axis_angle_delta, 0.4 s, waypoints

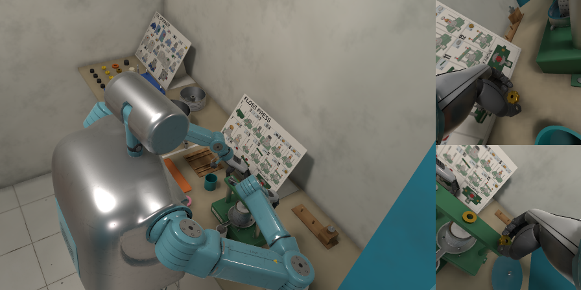R 459 -104 205, 0 0 -100, 100 0 0, 22, tips 15 27 124, 24 64 125, 6 65 125. L 570 182 23, 0 0 -100, -78 62 0, 44, tips 15 -17 124, 24 -76 126, 6 -77 125. Base. Camera -200 -653 1264, 45 58 -68, 84 -53 10

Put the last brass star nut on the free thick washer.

right position: 0.0 0.0 -0.1; rotation: 0.41 0.25 -0.88 0.1; gripper: 0.8; thumb: 0.2 2.2 -0.7; index: -0.2 -1.1 -0.3; middle: -0.1 -1.1 -0.4
left position: 0.0 0.1 -0.7; rotation: 0.52 -0.77 0.37 0.2; gripper: 4.0; thumb: 0.0 -0.3 0.0; index: 0.0 0.3 0.0; middle: 0.0 0.3 0.0
base: 0.0 0.1 0.0
